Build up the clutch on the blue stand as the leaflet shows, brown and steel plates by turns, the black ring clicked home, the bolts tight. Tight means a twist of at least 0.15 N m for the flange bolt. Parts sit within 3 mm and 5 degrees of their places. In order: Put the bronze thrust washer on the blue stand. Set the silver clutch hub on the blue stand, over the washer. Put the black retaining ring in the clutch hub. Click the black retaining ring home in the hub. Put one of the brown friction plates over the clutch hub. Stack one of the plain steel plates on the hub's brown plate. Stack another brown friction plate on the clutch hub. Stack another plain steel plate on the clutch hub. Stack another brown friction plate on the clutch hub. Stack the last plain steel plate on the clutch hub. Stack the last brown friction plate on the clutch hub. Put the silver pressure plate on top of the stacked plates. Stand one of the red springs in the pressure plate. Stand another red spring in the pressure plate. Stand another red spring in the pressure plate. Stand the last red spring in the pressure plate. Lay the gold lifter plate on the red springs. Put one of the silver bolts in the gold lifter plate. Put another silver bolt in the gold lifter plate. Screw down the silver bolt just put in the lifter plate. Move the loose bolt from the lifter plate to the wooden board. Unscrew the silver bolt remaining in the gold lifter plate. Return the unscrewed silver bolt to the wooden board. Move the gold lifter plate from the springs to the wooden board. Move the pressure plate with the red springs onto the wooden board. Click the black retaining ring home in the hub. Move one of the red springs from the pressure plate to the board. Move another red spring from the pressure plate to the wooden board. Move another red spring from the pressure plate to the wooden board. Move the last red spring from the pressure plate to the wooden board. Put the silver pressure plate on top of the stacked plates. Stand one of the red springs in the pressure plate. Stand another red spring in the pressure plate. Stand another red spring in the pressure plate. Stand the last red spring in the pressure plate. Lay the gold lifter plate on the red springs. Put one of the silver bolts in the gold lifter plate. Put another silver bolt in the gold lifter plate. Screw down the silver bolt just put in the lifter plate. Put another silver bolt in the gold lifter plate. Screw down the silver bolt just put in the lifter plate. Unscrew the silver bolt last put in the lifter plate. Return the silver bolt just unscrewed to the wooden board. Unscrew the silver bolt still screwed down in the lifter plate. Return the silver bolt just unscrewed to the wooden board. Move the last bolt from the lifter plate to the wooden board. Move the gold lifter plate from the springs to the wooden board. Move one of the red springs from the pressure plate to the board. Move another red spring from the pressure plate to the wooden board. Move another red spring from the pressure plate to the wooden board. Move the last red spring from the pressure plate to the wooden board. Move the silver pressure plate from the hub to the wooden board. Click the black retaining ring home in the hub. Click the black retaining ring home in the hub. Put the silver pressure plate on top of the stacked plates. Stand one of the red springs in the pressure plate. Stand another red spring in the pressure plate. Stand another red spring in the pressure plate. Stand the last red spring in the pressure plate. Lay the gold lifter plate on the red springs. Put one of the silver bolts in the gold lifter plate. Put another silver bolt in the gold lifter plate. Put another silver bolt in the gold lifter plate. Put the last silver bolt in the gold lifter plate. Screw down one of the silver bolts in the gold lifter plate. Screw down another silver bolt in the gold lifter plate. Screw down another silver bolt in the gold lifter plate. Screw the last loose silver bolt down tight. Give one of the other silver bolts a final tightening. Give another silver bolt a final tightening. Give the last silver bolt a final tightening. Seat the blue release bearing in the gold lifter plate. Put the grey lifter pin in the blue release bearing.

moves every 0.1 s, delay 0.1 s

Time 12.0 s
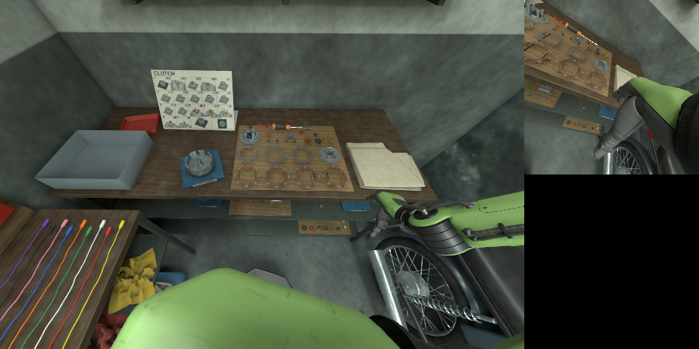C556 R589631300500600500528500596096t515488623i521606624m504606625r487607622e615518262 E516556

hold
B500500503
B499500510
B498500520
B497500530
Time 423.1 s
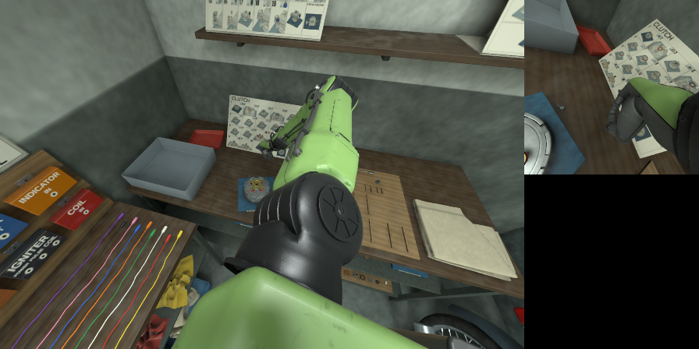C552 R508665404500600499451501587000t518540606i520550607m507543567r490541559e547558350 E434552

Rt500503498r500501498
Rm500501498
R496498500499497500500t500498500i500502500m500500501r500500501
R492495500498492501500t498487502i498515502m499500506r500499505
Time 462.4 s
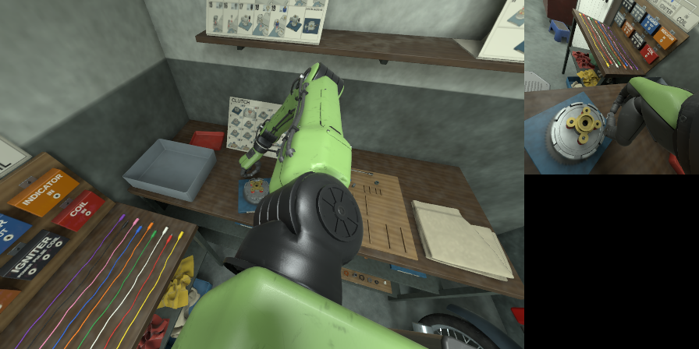C552 R490659371500600500411500455002t517533607i519555609m507545563r490543555e537552353 E434552

R500500500
R499505500e500505500
R499513500e500514500
R500520500e500520500
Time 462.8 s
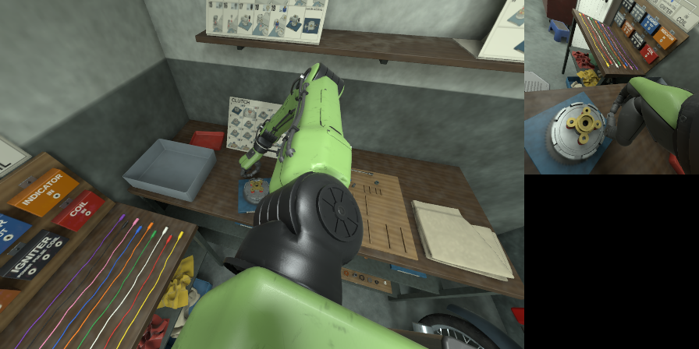C552 R490659371500600500410500455002t517533607i519555609m507545563r490543555e537552353 E434552

R500520501e500521500
R500515501e499516500
R499507500e499508500
hold
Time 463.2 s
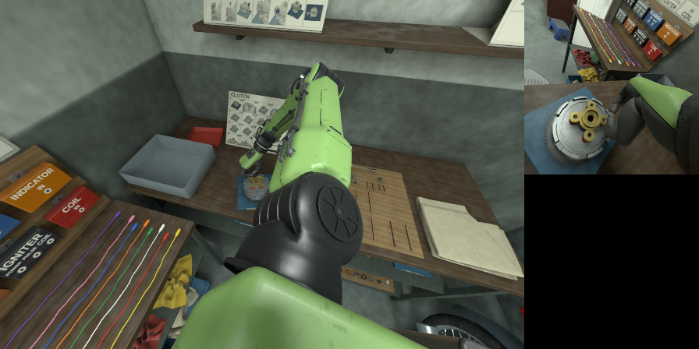C552 R490659371500600500410500455002t517533607i519555609m507545563r490543555e537552353 E434552

hold
hold
hold
hold
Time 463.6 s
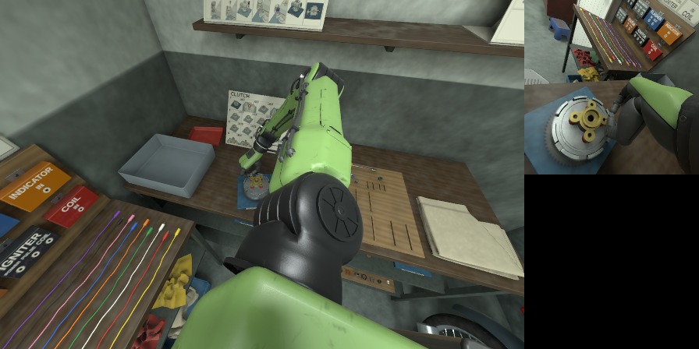C552 R490659371500600500410500455002t517533607i519555609m507545563r490543555e537552353 E434552

hold
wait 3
R501495500496501500500
R501491500493503499500
R500490500492503498500
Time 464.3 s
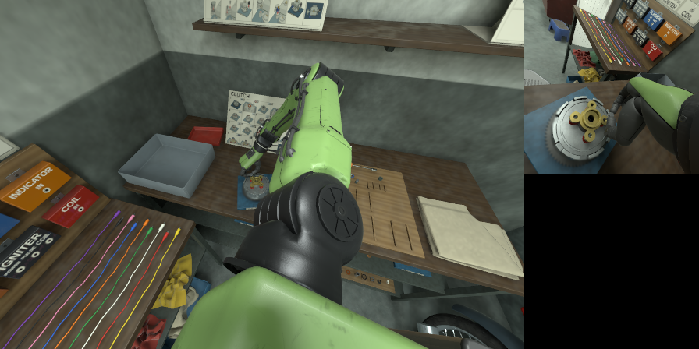C552 R490658371500600498410499456002t517533607i519555609m507545563r490543555e537552353 E434552

R500491500493503498500
R500493500495502499500
R500496500497501500500
R500498500
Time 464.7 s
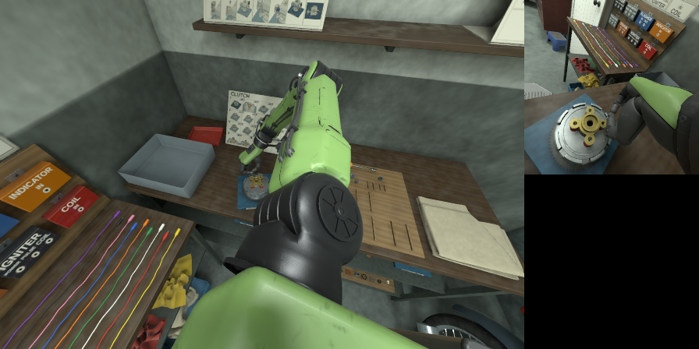C552 R491654371502599488408497460002t517533607i519555609m507545563r490543555e536551354 E434552

hold
R500500500
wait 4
R500500499
Rt499503497
hold
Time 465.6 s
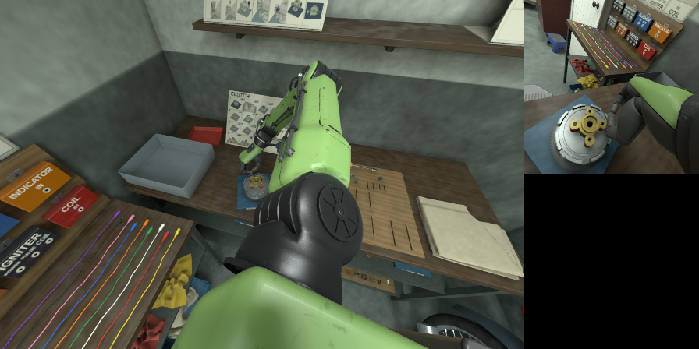C552 R491654371502599486408497460002t517533607i519555609m507545563r490543555e536551354 E434552

hold
R500502500
R500508500e500508500
R500514500e500513500
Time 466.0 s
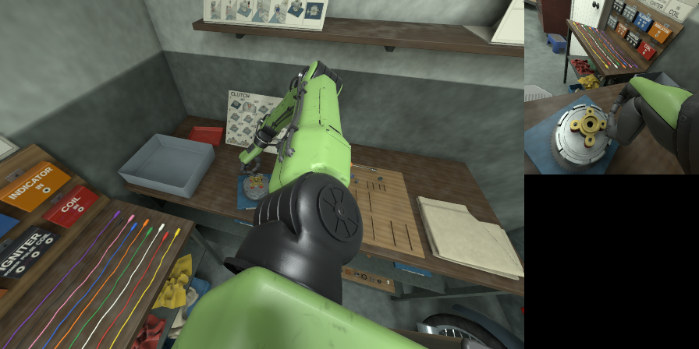C552 R491654371502599486408496460002t517534607i519555609m507545563r490543555e536551354 E434552

R500514500e500514500
R500508500e500508500
hold
hold
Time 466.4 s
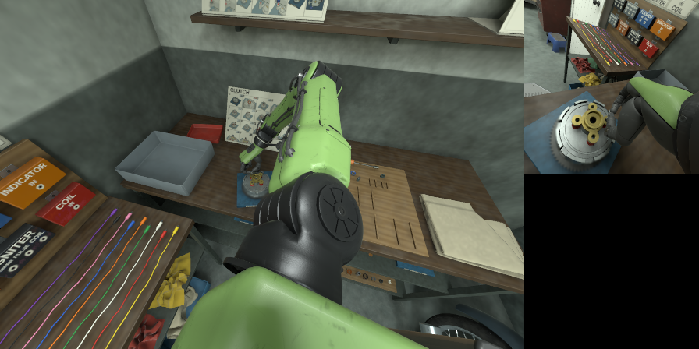C552 R491654371502599486408496460002t517534607i519555609m507545563r490543555e536551353 E434552

hold
hold
R499501500500501500500
hold
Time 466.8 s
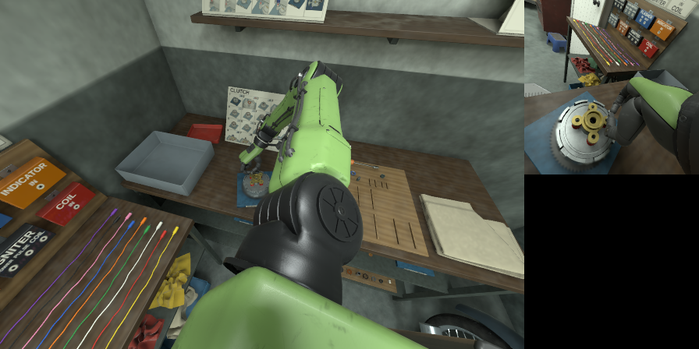C552 R491654371502599486408497460002t517534607i519555609m507545563r490543555e536551354 E434552

R499500500
hold
R500500500500500500500
R500500500
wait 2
R500502500
R500503500
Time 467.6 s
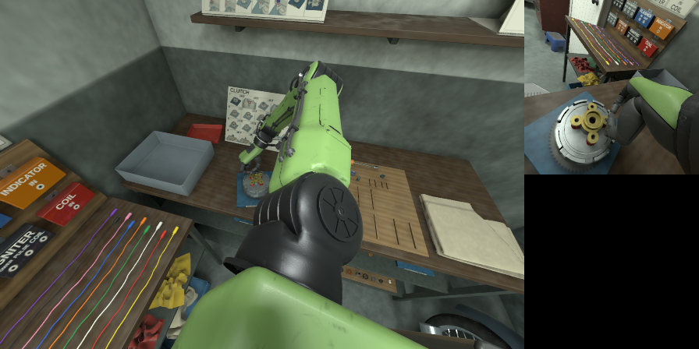C552 R490654371502599487408497461002t517534607i519555609m507545563r490543555e536551354 E434552

R499503500
R499502499
R500501499
R500500500
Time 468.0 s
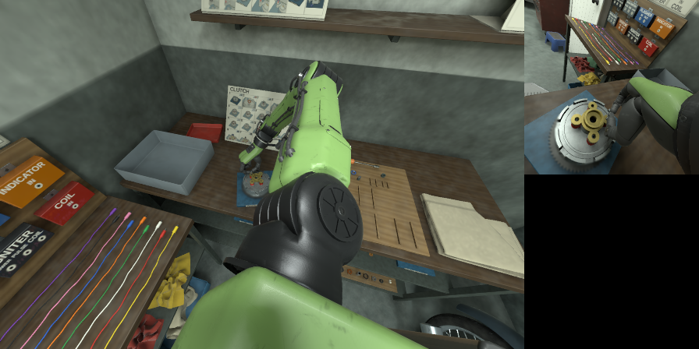C552 R490654371502599487408497461002t517534607i519555609m507545563r490543555e536551354 E434552

hold
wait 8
R499501499
R499503499
R500503500
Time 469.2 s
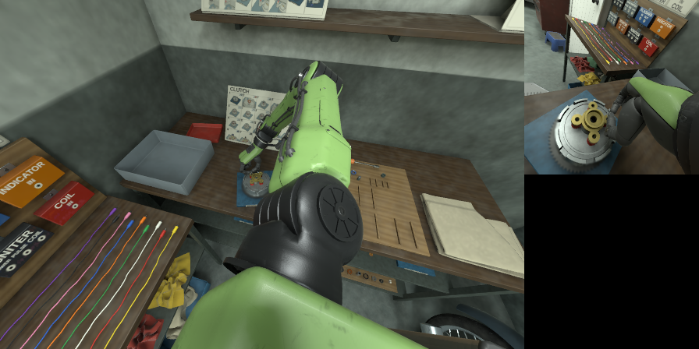C552 R490654371502599487408497461002t517534607i519555609m507545563r490543555e536551354 E434552

R500503500
hold
hold
hold
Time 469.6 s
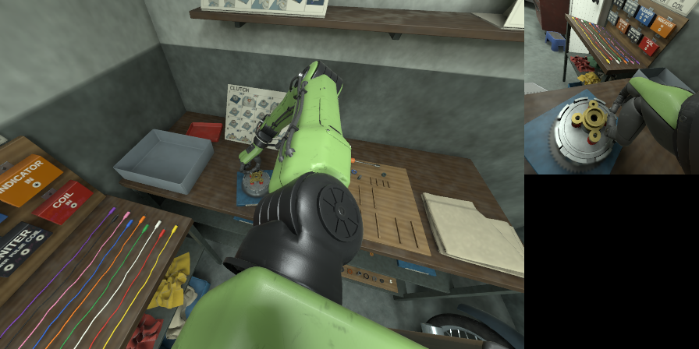C552 R490654371502599487408497461002t517534607i519556609m507545563r490543555e536551353 E434552

R500500500
R500501500500501500500
hold
R500501500500501500500
hold
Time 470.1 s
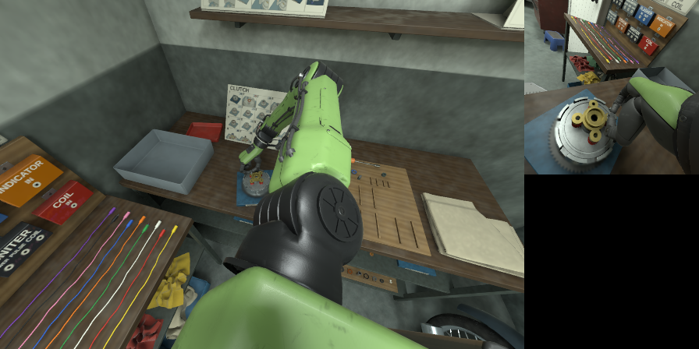C552 R490654371502599487407497462002t517534607i519556609m507545563r490543555e536551353 E434552

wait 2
Rt500501499i501497499
Rt500501500i500499500
Rt500498500i500502500
Rt500497501i499503500
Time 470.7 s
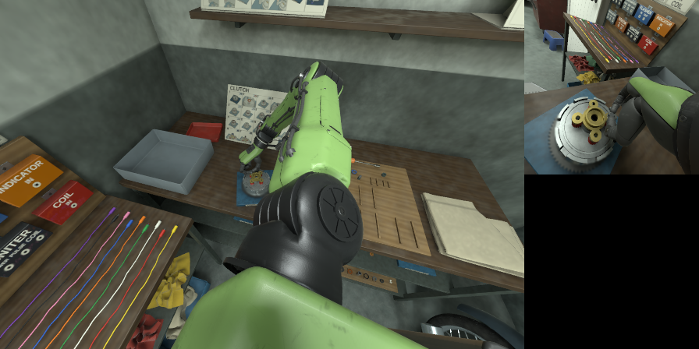C552 R490654371502599487407497463002t517534607i519556609m507545563r490543555e536552353 E434552

Rt500495500i499504499
Rt500495500i499508499m500499503r500499503
Rt500499499i499506499m500499507r500499505
Rm500498507r500499506
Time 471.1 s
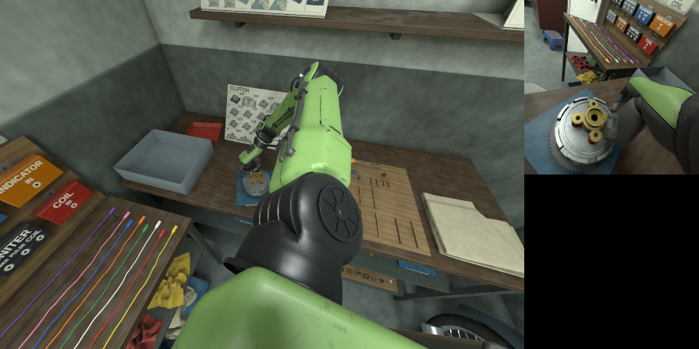C552 R490654371502599487407497463009t517529607i518560608m507545564r490543556e536552353 E434552

Ri500501500m499499507r500499506
Rr500499505
Rm500500503r500499504
hold
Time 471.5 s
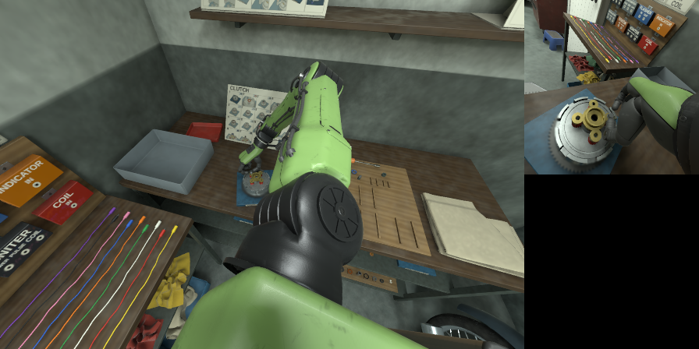C552 R490654371502599487407497463009t517529606i518564608m506543572r490541564e536552353 E434552

hold
R500498499m500501501
R500491499e500491500
R500483500e500483500
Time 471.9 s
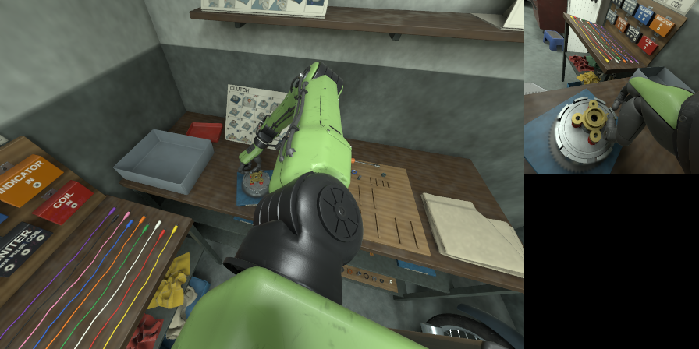C552 R490654371502599487407497463009t517529606i518565608m507543574r490540566e536552353 E434552

R500478500e500479500
R500478499e500478500
R500483499e500482500
R500492499e500491500
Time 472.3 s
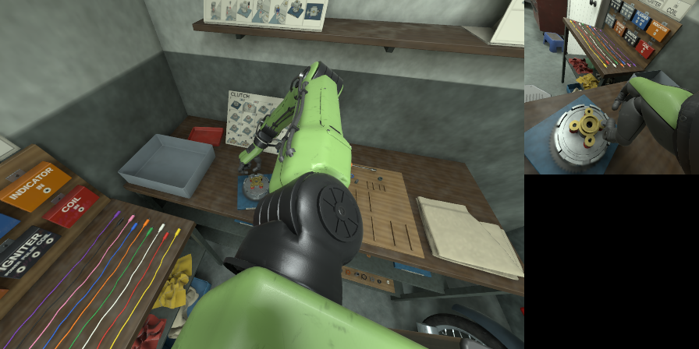C552 R490654371502599487407497463010t517529606i518565608m506544574r490540566e536553354 E434552

hold
hold
hold
hold
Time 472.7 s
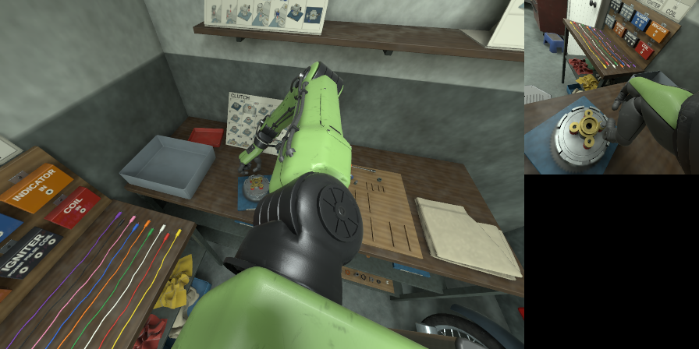C552 R490654371502599487407497463010t517529606i518565608m506544574r490540566e536551353 E434552

hold
B492500499
B477500497
B461500496
B452500495
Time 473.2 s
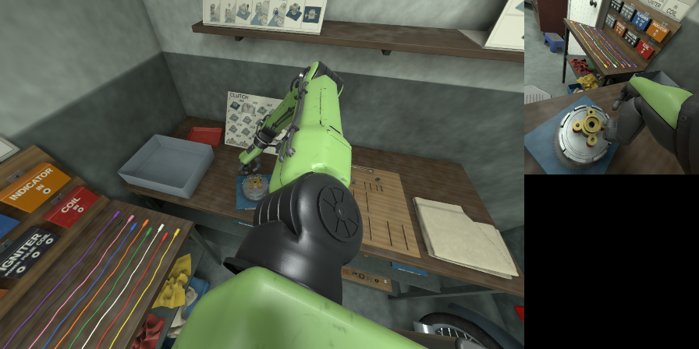C552 R491655371503599487407497463010t517529606i518565608m506544574r490540566e539551352 E434552

B450500494
R501499499 B456500494
B469500496
B486500498
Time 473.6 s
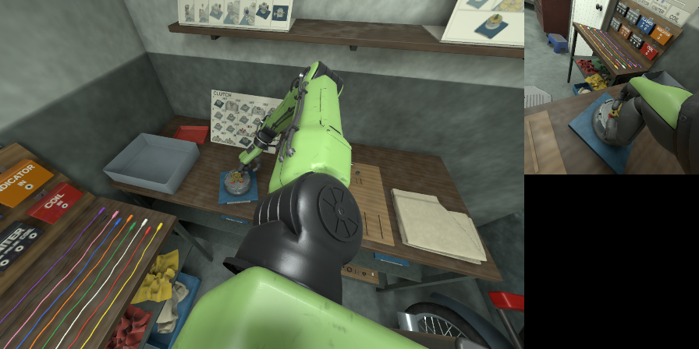C552 R490654371501599487407496463010t517529606i518565608m506544574r490540566e535552354 E434552

hold
hold
hold
hold
